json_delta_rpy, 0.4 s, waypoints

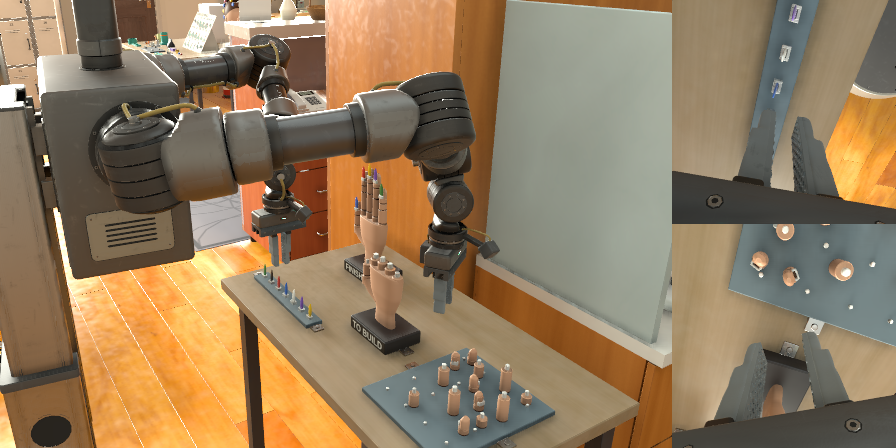R 580 -179 138, 0 0 -100, -76 -64 0, 30. L 382 181 106, 0 0 -100, -99 -15 0, 15. Base. Camera -26 -1089 749, 36 85 -39, 92 -40 -1

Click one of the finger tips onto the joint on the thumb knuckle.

{"right": {"position": {"x": 11.4, "y": -37.9, "z": -68.0}, "rotation": {"roll": -0.1, "pitch": 0.0, "yaw": 9.6}}, "left": {"position": {"x": -0.2, "y": 0.2, "z": -0.2}}, "base": {"forward": 0.1, "left": 0.0, "turn_left": 0.0}}
